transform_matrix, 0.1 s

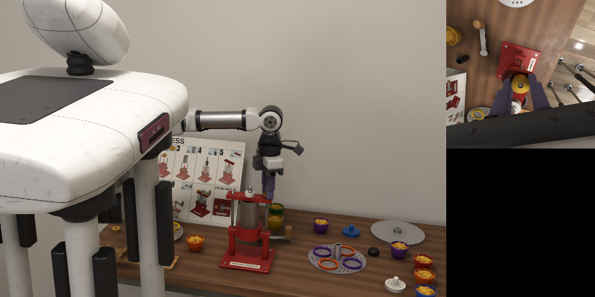R 660 -310 233, 0 0 -100, -88 -47 0, 27. Base. Camera -791 -505 874, 92 21 -33, 23 -97 1
matrix: 0.470 -0.883 0.000 0.660 -0.883 -0.470 0.002 -0.310 -0.001 -0.001 -1.000 0.233; gripper: 0.027
base: 0.000 0.000 0.000

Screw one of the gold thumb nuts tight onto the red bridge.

matrix: -0.016 -1.000 0.000 0.660 -1.000 0.016 0.001 -0.310 -0.001 0.000 -1.000 0.233; gripper: 0.000
